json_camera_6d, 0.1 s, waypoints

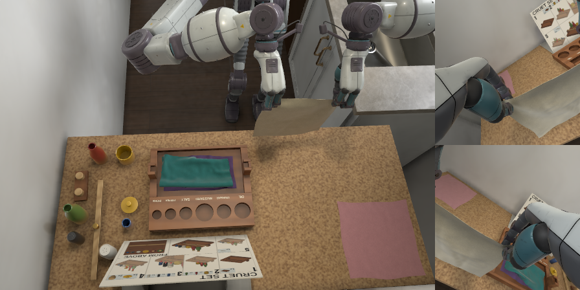R 163 -139 1080, -2 50 87, 8 87 -49, 0, tips 21 51 150, 29 69 153, 6 68 152. L 380 -144 1089, -2 50 87, -4 -87 49, 0, tips 21 -50 152, 29 -67 154, 6 -65 153. Base. Camera 1214, 3 -41 -91
{"right": {"position": [0.163, -0.139, 1.080], "rotation": [0.996, -0.061, 0.058, 0.082, 0.867, -0.492], "gripper": 0.000, "thumb": [0.021, 0.051, 0.150], "index": [0.029, 0.069, 0.153], "middle": [0.006, 0.068, 0.152]}, "left": {"position": [0.380, -0.144, 1.089], "rotation": [-0.999, 0.028, -0.041, -0.045, -0.868, 0.495], "gripper": 0.000, "thumb": [0.021, -0.050, 0.152], "index": [0.029, -0.067, 0.154], "middle": [0.006, -0.065, 0.153]}, "base": [0.000, 0.000, 0.000]}

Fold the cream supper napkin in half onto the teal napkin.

{"right": {"position": [0.162, -0.139, 1.080], "rotation": [0.996, -0.062, 0.058, 0.082, 0.867, -0.492], "gripper": 0.001, "thumb": [0.022, 0.054, 0.149], "index": [0.029, 0.065, 0.152], "middle": [0.006, 0.068, 0.153]}, "left": {"position": [0.380, -0.144, 1.089], "rotation": [-0.999, 0.028, -0.041, -0.045, -0.868, 0.495], "gripper": 0.000, "thumb": [0.022, -0.053, 0.151], "index": [0.030, -0.063, 0.152], "middle": [0.006, -0.065, 0.154]}, "base": [0.001, 0.000, 0.000]}
